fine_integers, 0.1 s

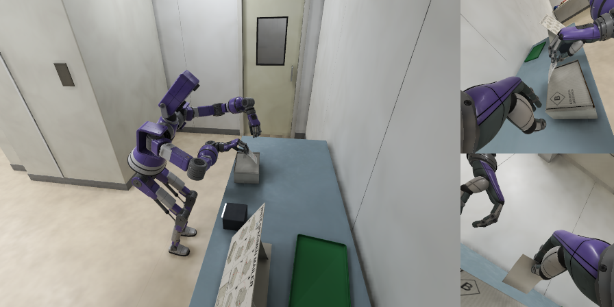R 566 -4 185, 83 5 -56, 56 3 83, 0, tips 15 42 123, 21 53 125, 5 54 125, -12 50 120. L 590 190 193, 3 -4 -100, -53 85 -5, 26, tips 15 -26 124, 21 -67 126, 4 -67 125, -13 -68 121. Base. Camera 738 -1290 995, -18 82 -54, 98 18 -4
56645,-419,18483,15891,16897,8994,0,1516,4238,12339,2060,5288,12521,451,5423,12456,-1204,5040,12041,59049,19001,19309,-8574,30058,-779,2591,1504,-2632,12435,2103,-6748,12561,365,-6699,12533,-1289,-6820,12141,0,0,0

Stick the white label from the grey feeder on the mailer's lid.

56640,-477,18523,15889,16897,9000,0,1693,5091,12027,2038,4578,12191,469,5009,12242,-1204,5047,12040,59147,18300,19209,-8313,30136,-782,2584,1516,-2639,12444,2130,-6735,12512,366,-6644,12476,-1291,-6815,12145,-5,0,-3
